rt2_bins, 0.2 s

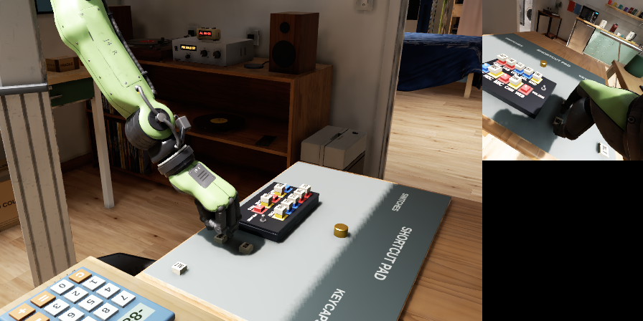R 174 -541 39, 15 14 -98, 56 -83 -3, 14, tips 15 26 124, 15 67 126, 6 43 75, -10 40 66. Base. Camera -91 -1170 445, 41 83 -37, 90 -44 0

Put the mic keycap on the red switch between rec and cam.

0 128 127 117 122 131 133 239 128 132 128 128 123 128 128 128 128 128 128 128 128 128 128
